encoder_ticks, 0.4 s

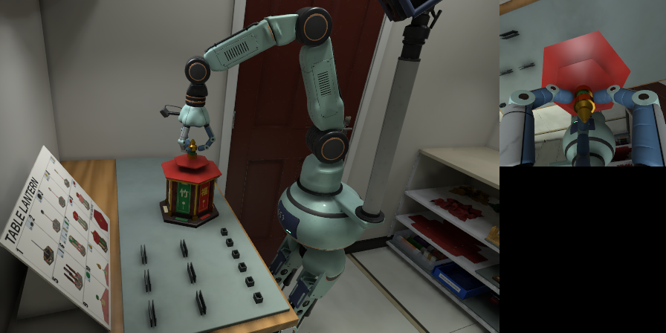R joints 13 11 107 1 57 122, 429 -100 242, 1 0 -100, -72 -70 0, 33, tips 0 -24 132, 21 13 132, -21 13 132. Torso joints 310. Base. Camera 664 823 626, -40 -82 -40, -92 38 13
2198,2171,3264,2062,2693,3436,33,0,-24,132,21,13,132,-21,13,132,310,0,0,2048

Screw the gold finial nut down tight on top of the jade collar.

2202,2171,3263,2069,2695,2853,33,0,-24,132,21,13,133,-21,13,132,310,0,0,2048
